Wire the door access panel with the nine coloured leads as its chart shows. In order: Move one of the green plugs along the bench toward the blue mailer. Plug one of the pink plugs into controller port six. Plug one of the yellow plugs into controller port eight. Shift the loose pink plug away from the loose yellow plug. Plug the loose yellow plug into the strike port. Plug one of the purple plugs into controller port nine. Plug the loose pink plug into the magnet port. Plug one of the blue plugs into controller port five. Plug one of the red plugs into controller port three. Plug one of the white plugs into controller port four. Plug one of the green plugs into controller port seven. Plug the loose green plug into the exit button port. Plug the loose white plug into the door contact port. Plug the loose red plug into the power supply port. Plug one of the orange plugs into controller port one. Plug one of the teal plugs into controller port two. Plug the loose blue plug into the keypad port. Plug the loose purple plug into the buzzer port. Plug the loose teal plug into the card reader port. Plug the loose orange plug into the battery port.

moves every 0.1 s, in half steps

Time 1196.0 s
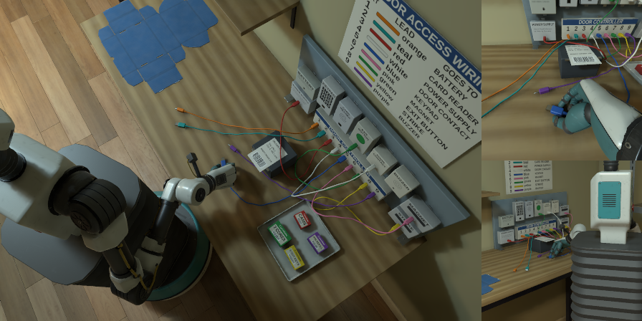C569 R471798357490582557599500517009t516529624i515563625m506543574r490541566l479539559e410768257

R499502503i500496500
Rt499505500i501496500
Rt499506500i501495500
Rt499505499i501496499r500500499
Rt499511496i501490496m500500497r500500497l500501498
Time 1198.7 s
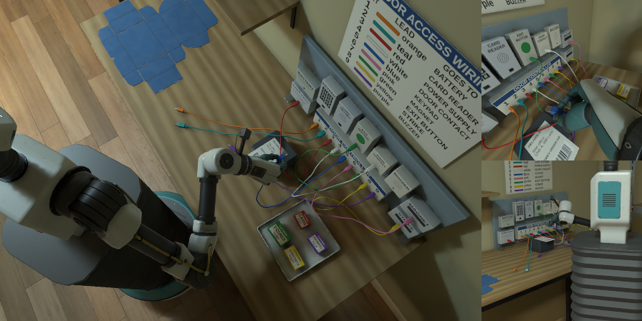C569 R521762350543572555579500438004t516533624i516559625m507545562r490542556l478542551e455759270

R563476591498510501500
R555478597495516504500
R555478599491522505500
R553478599490526508500
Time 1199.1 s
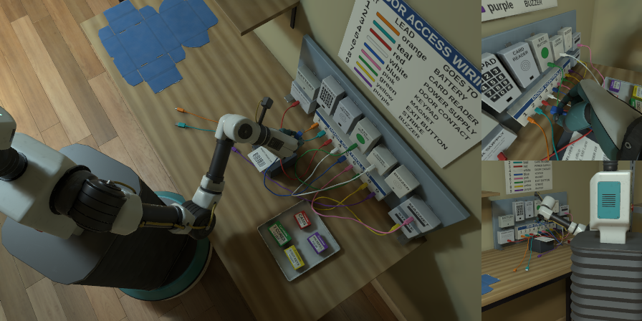C569 R534758368547574548571500430004t517533624i516559625m507545562r490542556l478542551e452765307

R547482589489526511500
R537484574491524510500
R527486554492520507500
R518488536494516507500t503526489i505475488
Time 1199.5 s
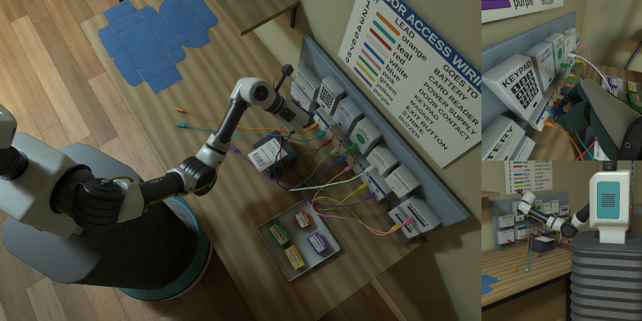C569 R543756383549580535558500419004t517533624i516559625m507545562r490542556l478542551e454753334

R511492522498510505500t502518493i503483493r499501499
R505492513499506503500t501512496i502489496
hold
Ri502488496
